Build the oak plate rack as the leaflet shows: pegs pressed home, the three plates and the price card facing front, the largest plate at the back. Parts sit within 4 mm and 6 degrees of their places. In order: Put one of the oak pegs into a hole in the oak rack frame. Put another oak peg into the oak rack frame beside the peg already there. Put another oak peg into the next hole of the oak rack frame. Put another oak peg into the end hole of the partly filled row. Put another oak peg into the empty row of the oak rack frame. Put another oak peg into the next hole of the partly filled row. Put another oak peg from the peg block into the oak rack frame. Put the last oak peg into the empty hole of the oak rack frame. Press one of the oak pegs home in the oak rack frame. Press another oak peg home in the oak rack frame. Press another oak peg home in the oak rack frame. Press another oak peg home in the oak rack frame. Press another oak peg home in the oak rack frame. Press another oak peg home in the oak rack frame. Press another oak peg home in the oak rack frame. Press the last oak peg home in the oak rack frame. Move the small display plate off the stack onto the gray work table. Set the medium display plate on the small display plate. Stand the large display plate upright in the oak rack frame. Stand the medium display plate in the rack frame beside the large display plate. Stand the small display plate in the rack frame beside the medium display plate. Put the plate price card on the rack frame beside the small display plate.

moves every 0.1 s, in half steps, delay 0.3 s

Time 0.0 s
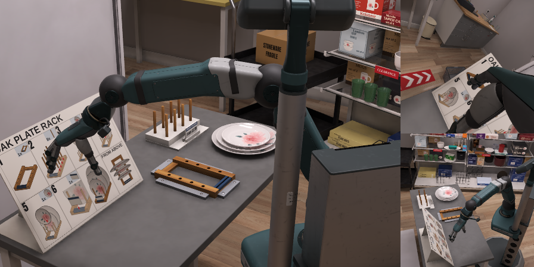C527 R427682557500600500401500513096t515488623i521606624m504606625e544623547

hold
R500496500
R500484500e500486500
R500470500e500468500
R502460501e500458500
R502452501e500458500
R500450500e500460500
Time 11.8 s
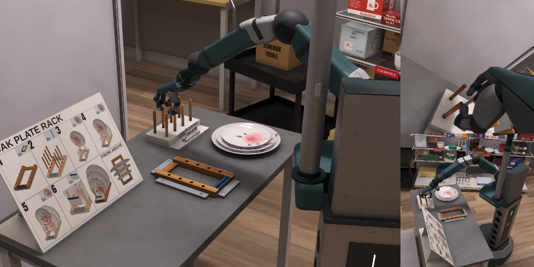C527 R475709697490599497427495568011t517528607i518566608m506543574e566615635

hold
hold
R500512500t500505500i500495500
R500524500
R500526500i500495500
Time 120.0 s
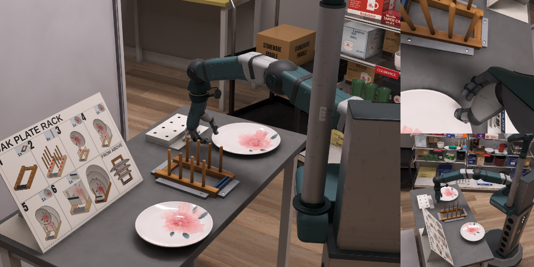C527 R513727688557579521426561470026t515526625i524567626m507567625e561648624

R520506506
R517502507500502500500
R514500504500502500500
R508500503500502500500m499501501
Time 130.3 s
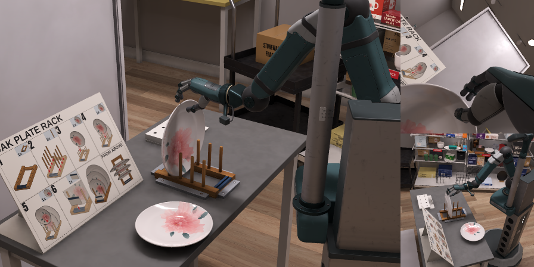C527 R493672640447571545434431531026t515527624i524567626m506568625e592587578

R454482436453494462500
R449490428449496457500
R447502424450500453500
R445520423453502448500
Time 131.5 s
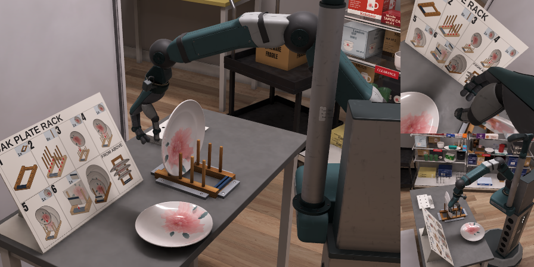C527 R468687596534588467428547551026t515527624i524567626m506568625e554611578

R482598466495506475500
R491576477498502484500
R501554488499500494500
R504526498
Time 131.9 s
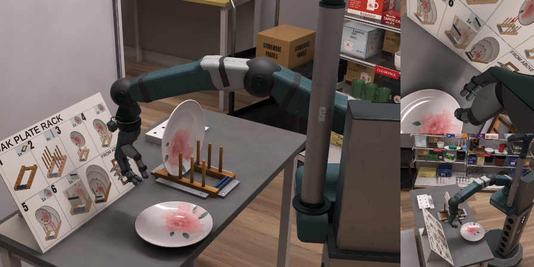C527 R462710586555573459447568550026t515527624i524567626m506568625e536640577

hold
R499500502500500500500
hold
hold
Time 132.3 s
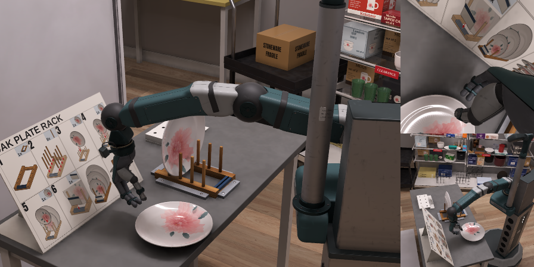C527 R462720583558570458450571550026t515527624i524567626m506568625e535645577

R506516499
R509530497
R512530493
R514520490
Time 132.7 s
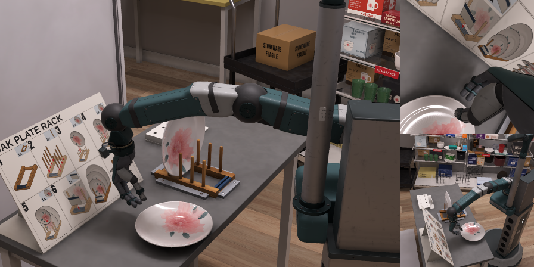C527 R462721583558570458450571550026t515527624i524567626m506568625e535646577

R518510488501498503500
R519502486
R517500489500498500500
R513500492
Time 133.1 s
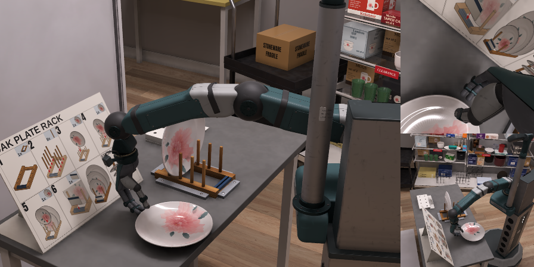C527 R465726582558570459450571550026t515527624i524567626m506568625e536642576

hold
Rm500499500
hold
hold
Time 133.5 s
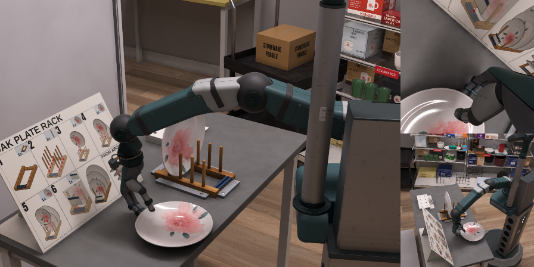C527 R468727579558570459449571549026t515527624i524567626m506568625e537638575

hold
Rt500505500i500494500
hold
Rt500505500i500494500
Rt500504500i500500499
Rt500504500
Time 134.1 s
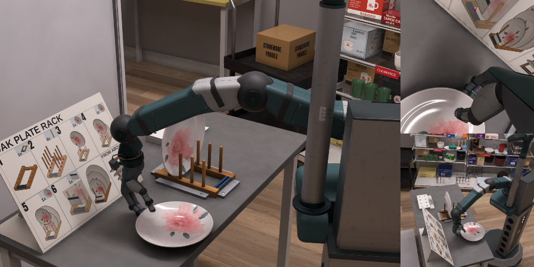C527 R468727579558570459449571549022t515530624i524565626m506568626e537638575

Rt500504500
Rt500504500
Rt500504500
Rt500504500
Rt500504500
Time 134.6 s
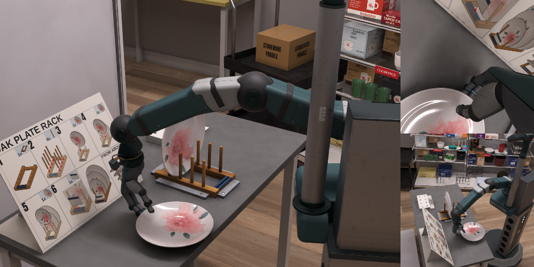C527 R468727579558570459449571549017t515535624i524565625m506568626e537638575

Rt500504500
Rt500504500
Rt500503499i499498500m500497499
Rt501513494i498492498m500492497
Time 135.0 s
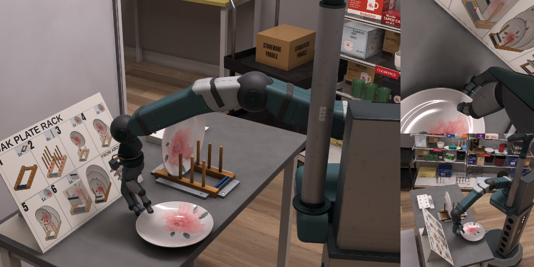C527 R468727579558570459449571549012t515539624i524566625m506568626e537638575

Rt503525486i497485495m499485494
Rt505531481i497482493m499482492
Rt504526484
Ri498484494m499484493
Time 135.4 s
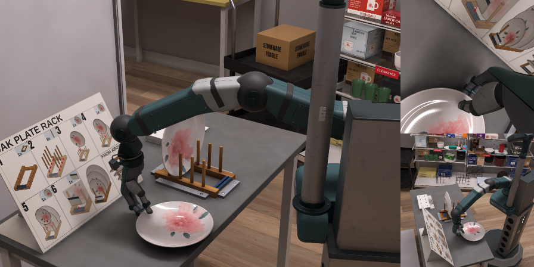C527 R468727579558570459449571549001t516547622i523562625m506565624e537638575

R501496498
R502480497
R505462496
R509446494
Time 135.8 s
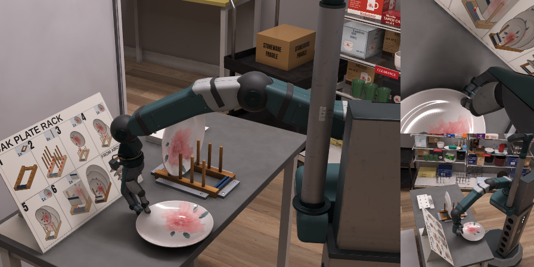C527 R468727579558570459449571549000t515550621i523561624m506564624e537637575

R513432492500498500500
R517418489
R520410487500498500500
R525404488500496500500m500487494
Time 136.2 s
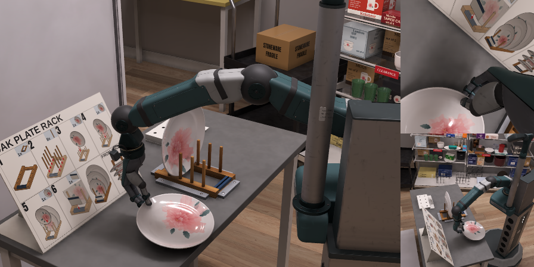C527 R470716578558571460449570549000t516549621i523561624m505562624e540630574

R526402493499492504500t504528483m500488495
R528398504499486512500
R531394515501480520500
R532396535503472531500t504530481i498486494
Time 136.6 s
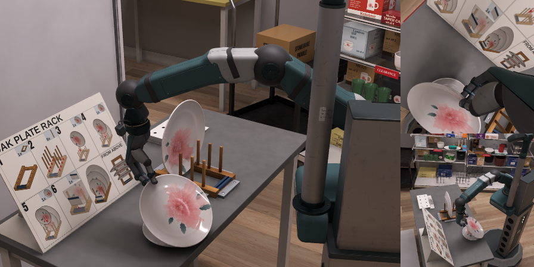C527 R475696576558572462445569547000t516546622i523560624m506561623e548616572

R534402551508468539500
R536414562514472545500
R539426571520478549500
R542440578525486553500
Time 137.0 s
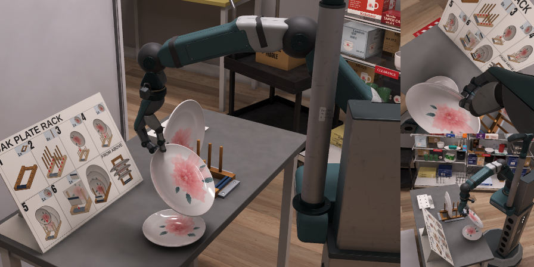C527 R481674583545585475423552537000t516546622i522560624m506561623e567598572

R544450582528494552500
R546460583528502552500
R545468585530508553500
R545474585531512551500
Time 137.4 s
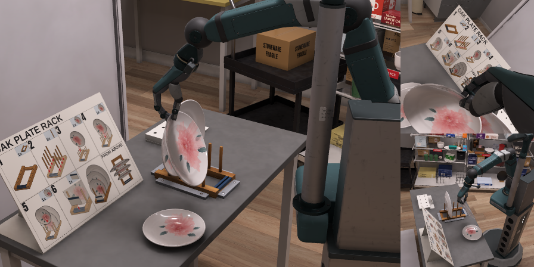C527 R488661600510599496406511533000t516547622i522561624m506561623e593585569

R545480585532514550500
R541482582533514548500t503528483m500489495
R539486576532514543500
R528500559525512531500
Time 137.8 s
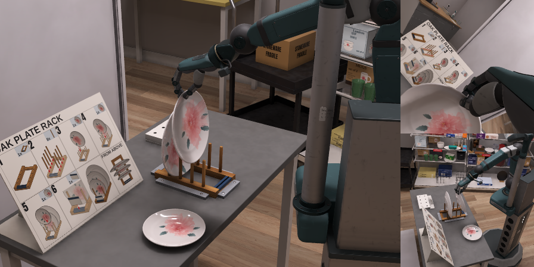C527 R496656619472594520414466537000t516548621i522561624m506561624e611582564

R518512538517508521500
R508510520
R504502508503502502500
hold
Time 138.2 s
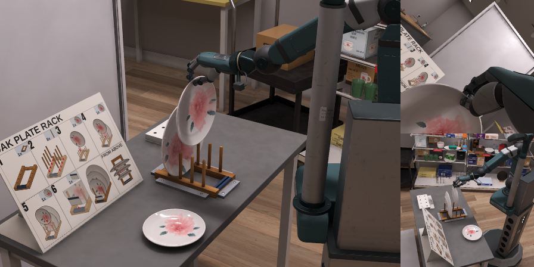C527 R502655632452578539429439535000t516549621i522562624m507561624e611582564

hold
R500498500t502526484i499483494m499488494
hold
R495504504
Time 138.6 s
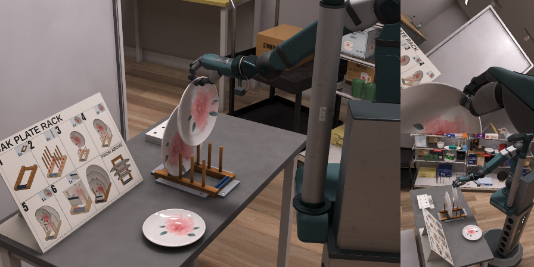C527 R502655633452578541429438534000t516549621i522562624m507561624e611582565

R487516513
R483526518
R486534514
R493536507501500503500
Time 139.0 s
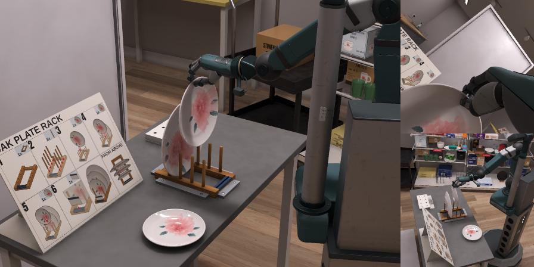C527 R501657634452577541429438534000t516549621i524561625m507561624e608582567

R501538503
R503542499500500500500
R504550498
R505554496
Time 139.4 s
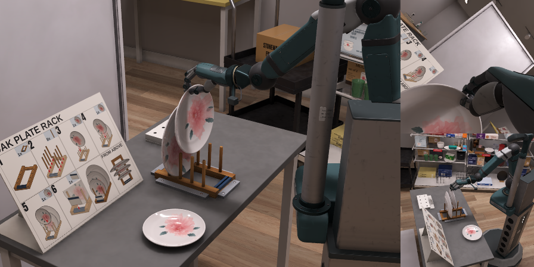C527 R499665636451577541430437535000t516549621i524561625m507561624e601583571

R505554496
R504548498
R503538499
R503530499
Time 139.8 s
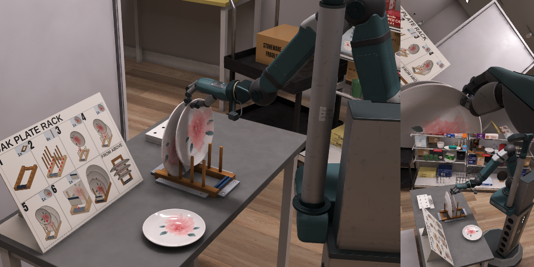C527 R499677636452577541430438535000t516549621i524561625m507561624e594586576

R503524499
R501516498
hold
Rt502525485m499487493
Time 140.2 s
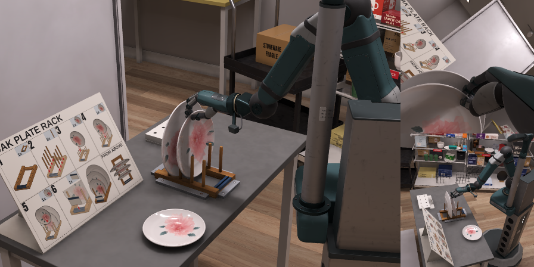C527 R500685636452577541430438535000t516549621i524561625m507561624e588588580

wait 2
Rt500513493i498492497m499493497
R502500501t499500500i500499500m499500500
Rt500498500i500502500m500502500
R502498501t500496500i500504500m500504500
R502496501t499485502i500508500m500508500
R503494499t499479502i500509500m500508500
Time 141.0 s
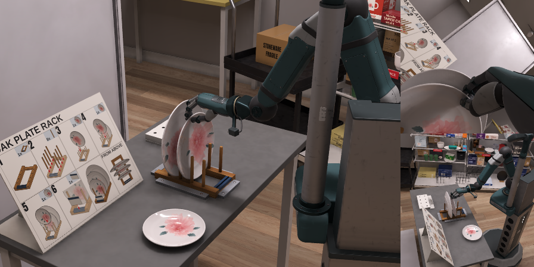C527 R500685636452577541430438535001t516548621i524563625m507564625e588588580

R504490498t499483503i500504501m500503501
R505482496498500499500i500497500m500497500
R509470494496500495500
R509464489494500491500t500499500m500497500
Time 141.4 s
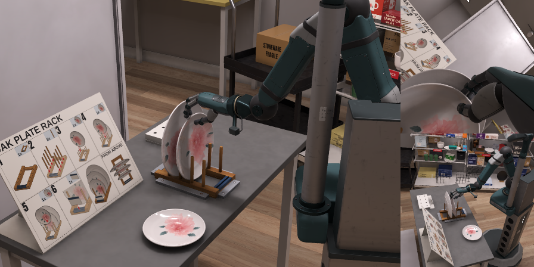C527 R500684635452577541430438535026t515530623i524572625m507571625e589588579

R493474474489494483500t500499500
R472488455482490476500
R450500434475484465500
R436506415470480454500
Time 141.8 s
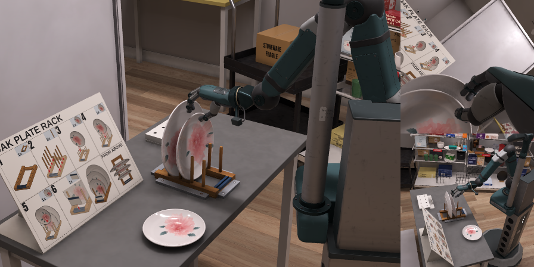C527 R501678632457583536425445536025t515527624i524567625m507567625e597585574

R428518402469480449500
R425530395470480444500
R424546394473480444500
R425558395477482444500
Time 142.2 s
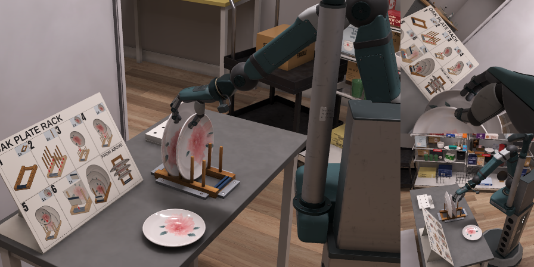C527 R489680615483598514408479533025t515527624i524567625m507567625e593585572

R430570399480484446500
R434580404485484450500
R440590410489486452500
R444596418491488456500
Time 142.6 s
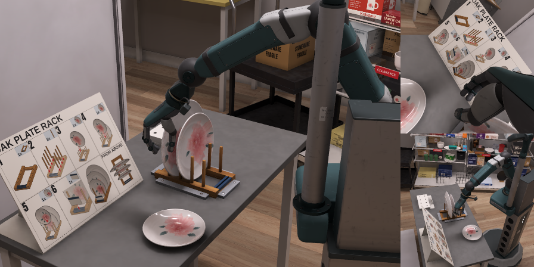C527 R475692592525597497405525520025t515527624i524567625m507567625e568597573

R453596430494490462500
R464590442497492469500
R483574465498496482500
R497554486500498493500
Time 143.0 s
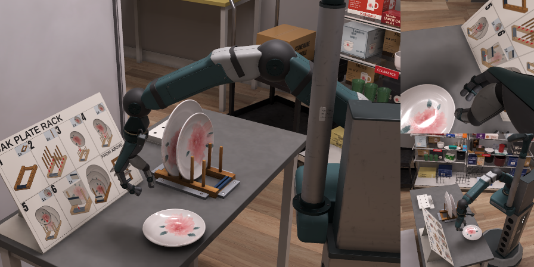C527 R464712575557582494418557508025t515527624i524567625m507567625e543624570

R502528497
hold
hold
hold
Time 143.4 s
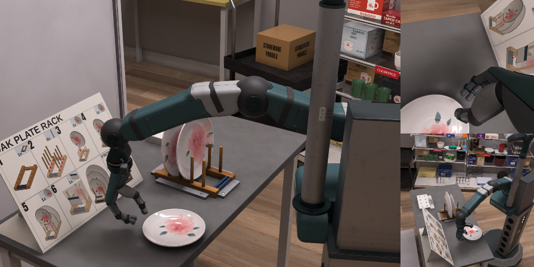C527 R463724570564577495424564506025t515527624i524567625m507567625e536638568

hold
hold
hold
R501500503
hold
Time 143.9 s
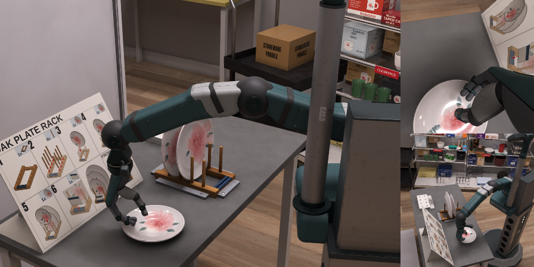C527 R462725570564577495423564506025t515527624i524567625m507567625e536638568

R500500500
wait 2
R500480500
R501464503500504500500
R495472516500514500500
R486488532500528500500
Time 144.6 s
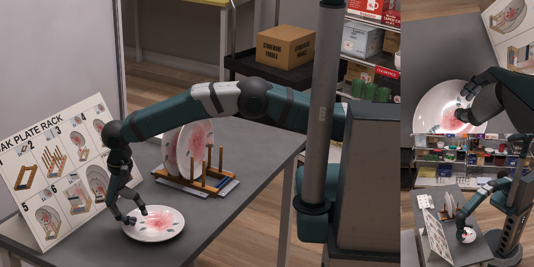C527 R462724570564577495423564506025t515527624i524567625m507567625e536637568

R475496548503546499500
R471498562503558499500
R471500565502562501500
R474506562502560501500
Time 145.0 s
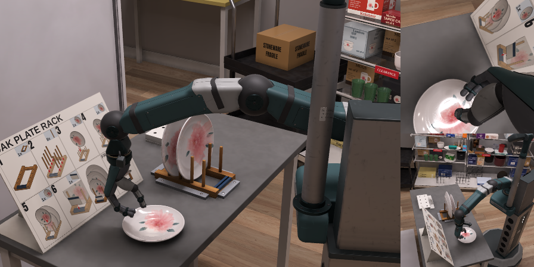C527 R460719574562577486425564518025t515527624i524567625m507567625e535640572

R485522541502540501500
R497536515500518500500
R502526501500506500500
hold
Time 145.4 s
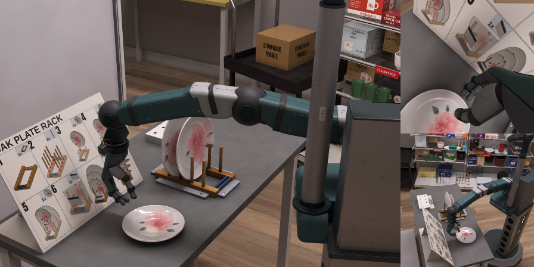C527 R454720587550577461441563550025t515527624i524567625m507567625e534651578

R500500500
hold
R501502498
R505514496
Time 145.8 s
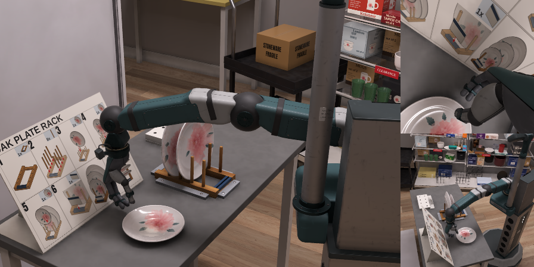C527 R454725588548577459443563553025t515527624i524567625m507567625e533652579

R509526494
R512526493
R514520490500498500500
R516510487
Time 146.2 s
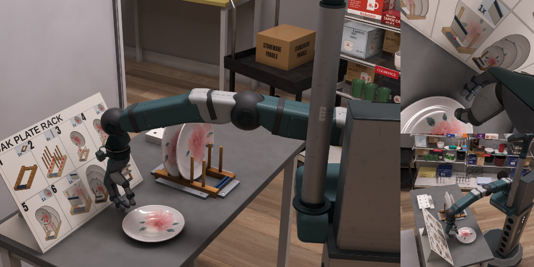C527 R454728587548577459443563552025t515527624i524567625m507567625e534651578

R516504487500498500500
R515502488
R513500492m499501500
R509500494
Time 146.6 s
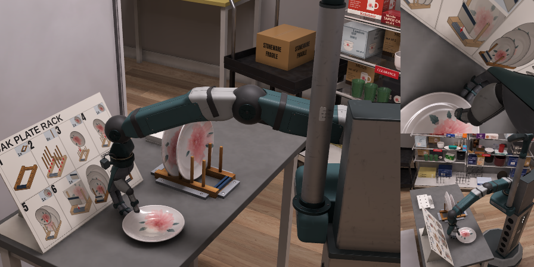C527 R458731584549577460442563552025t515527624i524567625m507567625e535646577

hold
hold
hold
Rt500504500i500496500m500501500
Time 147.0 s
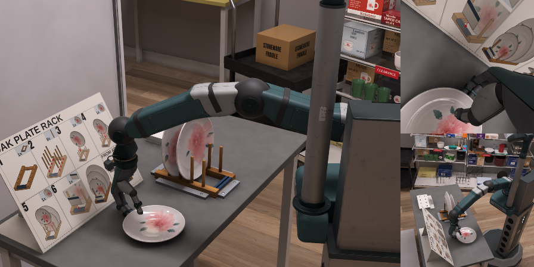C527 R459731583549578460442563552025t515527624i524567625m506567625e535642577

hold
Rt500504500i500496500
Rt500504500i499501500
hold
Rt500503500
Rt500503500
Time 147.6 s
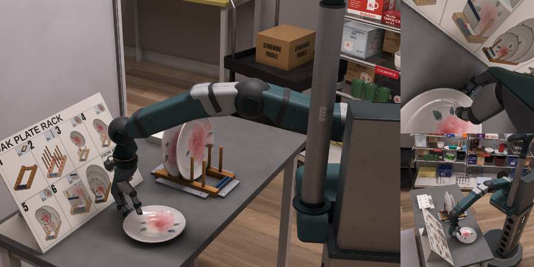C527 R459731583549578460442563552020t515531624i524565625m506567625e535642577

Rt500503500
Rt500503500
Rt500503500
Rt500503500
Rt500503500
Rt500503500
Rt500503500
Rt500503500
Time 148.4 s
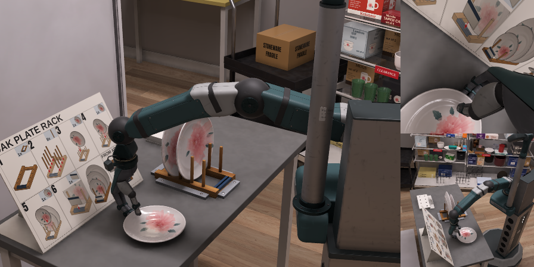C527 R459731583549578460442563552013t516539624i523566625m506567625e535642577

Rt499503500
Rt500499500
Rt501509497i500494499m500495499
Rt502521490i499487496m500489496
Rt504533482i498481494m500483494
Rt504529482i497483493m499485493
hold
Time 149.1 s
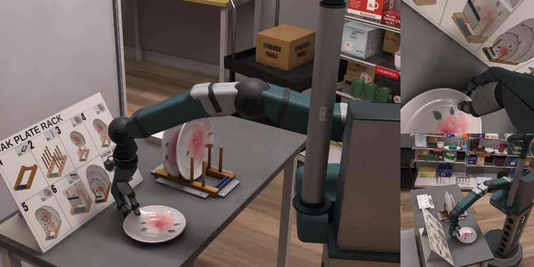C527 R459731583549577460442563552005t516544623i524564625m506565624e535643576

R500488500m499485493
R501468498i498483493
R506446494500498500500
R514428490
